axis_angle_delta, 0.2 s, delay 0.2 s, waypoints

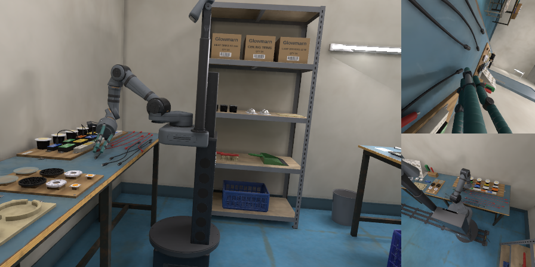R 419 305 805, -10 86 -50, -89 15 43, 24. Base. Camera -154 1601 1124, 6 -99 -16, -100 -7 6

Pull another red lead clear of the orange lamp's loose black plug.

position: 0.4 -0.1 -2.7; rotation: -0.85 -0.52 0.11 0.4
base: 0.0 0.0 0.1
